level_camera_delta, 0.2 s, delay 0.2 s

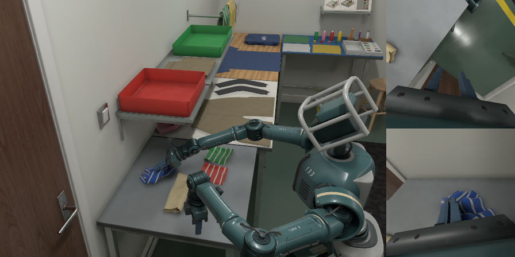R -203 1025 1372, -86 50 -10, -12 1 99, 3. L -12 956 924, -4 100 1, 24 2 -97, 39. Base. Camera 1095, -1 51 86, 100 3 0

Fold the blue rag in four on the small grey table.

R499463444499500507499 L506502502513488486503 B500500500
